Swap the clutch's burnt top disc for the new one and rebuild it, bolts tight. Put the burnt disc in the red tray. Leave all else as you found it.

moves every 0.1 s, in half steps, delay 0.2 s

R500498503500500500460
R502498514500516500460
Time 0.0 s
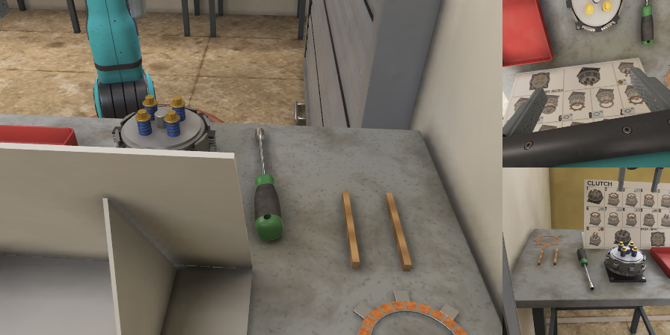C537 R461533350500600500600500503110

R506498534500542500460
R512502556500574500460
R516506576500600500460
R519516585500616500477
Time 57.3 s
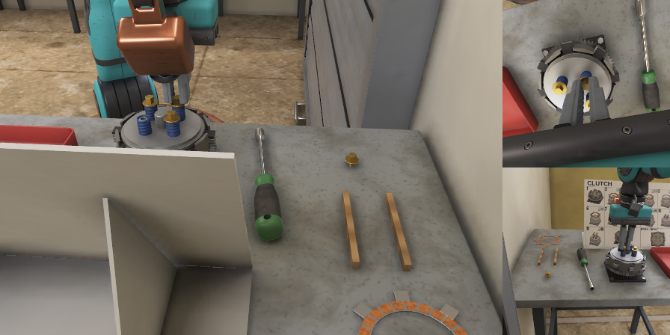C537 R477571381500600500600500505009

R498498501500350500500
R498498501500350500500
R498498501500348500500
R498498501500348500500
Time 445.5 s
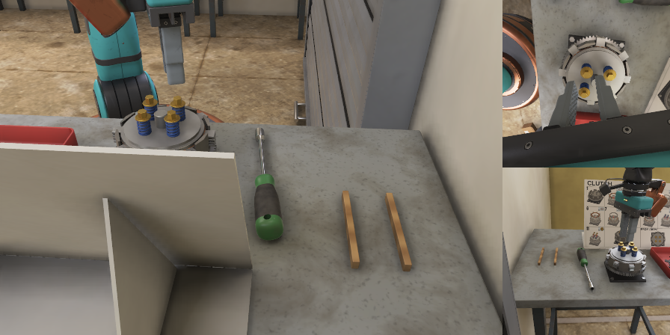C537 R477563381501600500528500404025

R478410554
R477440555
R480464550
R485484534
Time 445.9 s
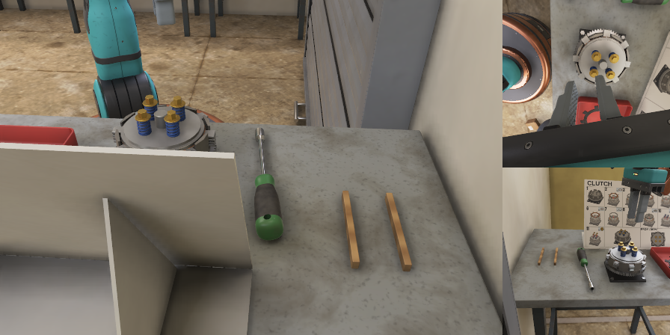C537 R474545387501600500528499404025

hold
R497496508
hold
hold
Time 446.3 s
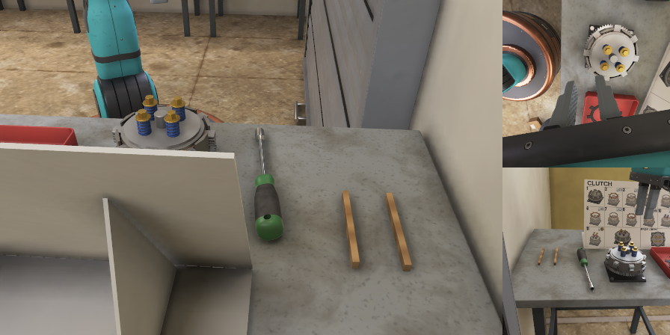C537 R472542392501600500528500404025

hold
hold
hold
hold
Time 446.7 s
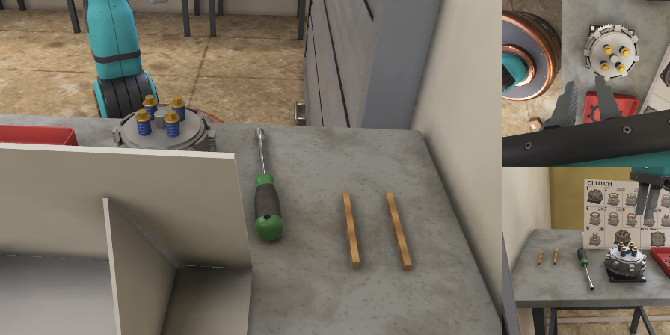C537 R472542392501600500528500404025

hold
hold
hold
hold
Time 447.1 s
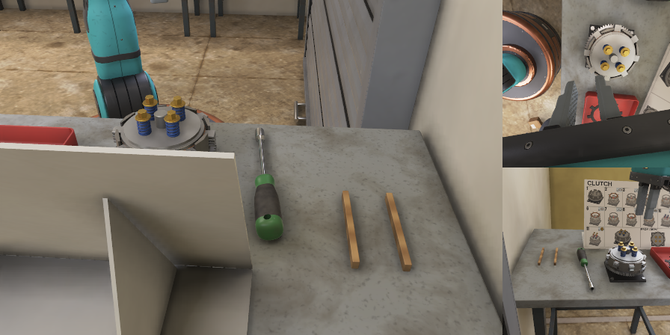C537 R472542392501600500528500404025

done
